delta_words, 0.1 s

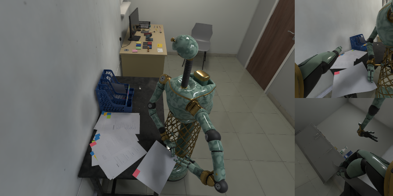R 215 1092 616, 22 75 -63, 24 -66 -71, 0, tips 12 30 105, 18 41 105, 3 40 106. L 254 856 428, -2 78 62, 92 26 -30, 24, tips 46 -87 62, 22 -119 84, 3 -129 86. Camera 1102, 2 66 75, 100 -2 0

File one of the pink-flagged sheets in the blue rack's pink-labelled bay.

R left 1 up 4t501508497i499496498m501495498 L right 0 open 1i500498497m500500500
